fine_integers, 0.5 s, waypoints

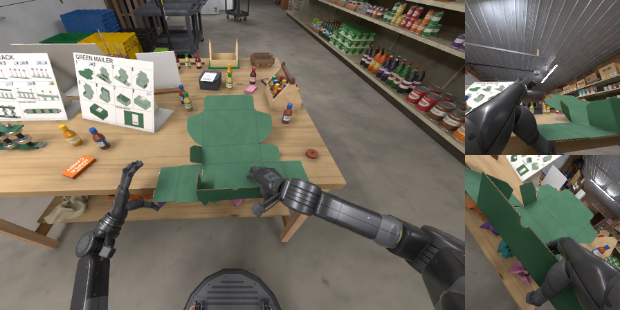R 404 -88 845, 17 7 -98, 89 42 18, 96, tips 16 -9 123, 21 106 124, 4 107 125, -13 107 122, -28 104 102. L 398 267 883, 64 -73 -21, -49 -19 -85, 96, tips 15 37 106, 21 -129 107, 4 -130 108, -13 -131 105, -31 -125 83. Base. Head 0 46. Camera 90 0 1379, 67 0 -75, 0 -100 0
40365,-8819,84527,16202,25603,2309,9600,1556,-857,12264,2055,10573,12418,424,10658,12511,-1252,10675,12160,-2813,10441,10220,39783,26666,88296,-13614,19146,-18871,9600,1525,3657,10625,2084,-12947,10696,385,-13030,10810,-1251,-13072,10451,-3062,-12458,8327,0,0,0,-2,8006

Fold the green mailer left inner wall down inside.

40049,-8875,83850,16330,25845,1886,8444,1533,-835,12269,2101,10586,12430,592,9261,12705,-1256,10666,12164,-2815,10434,10224,42451,25570,88933,-13740,19242,-18893,9600,1526,3602,10668,2080,-12934,10663,389,-13032,10804,-1249,-13086,10441,-3073,-12406,8392,8,11,0,7,8004
